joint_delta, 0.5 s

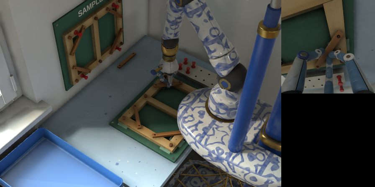R joints 4 38 -14 128 30 19 0, 393 -97 32, -1 1 -100, 72 -69 -2, 9, tips 0 -18 146, 5 8 143, -6 8 142. Torso joints 548. Base. Camera -299 1042 1352, 41 -55 -72, -80 -60 0

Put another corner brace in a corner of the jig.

R500499500501500499500512t500493500i509505502m492504502 B500500500
